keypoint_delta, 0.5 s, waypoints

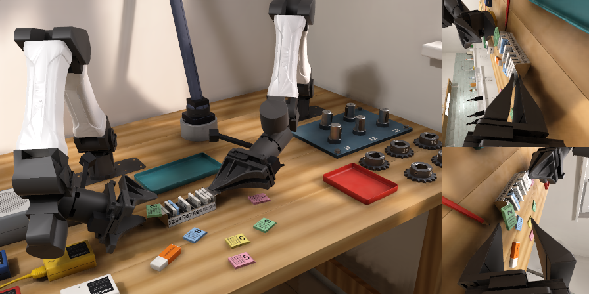R -155 497 777, 84 47 28, 47 -88 7, 52. L -27 516 875, -60 40 -70, 27 92 29, 6. Camera 1347, -1 44 90, 100 3 0

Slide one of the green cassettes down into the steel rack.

R500502500508491500499497501 L500500500499496499502504501
